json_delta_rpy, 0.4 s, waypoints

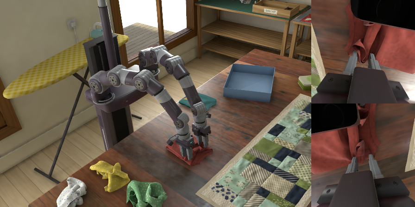R 585 -80 43, 13 0 -99, 99 -6 13, 34. L 591 51 41, 13 0 -99, -99 7 -13, 34. Base. Camera 1377 -995 1214, -61 56 -56, 72 69 -9

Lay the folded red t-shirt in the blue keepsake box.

{"right": {"position": {"x": 63.5, "y": -5.0, "z": -0.9}, "rotation": {"roll": 0.2, "pitch": -14.6, "yaw": 0.0}}, "left": {"position": {"x": 62.3, "y": -3.9, "z": -1.3}, "rotation": {"roll": 0.1, "pitch": -14.7, "yaw": 0.0}}, "base": {"forward": 0.1, "left": -0.1, "turn_left": 0.0}}
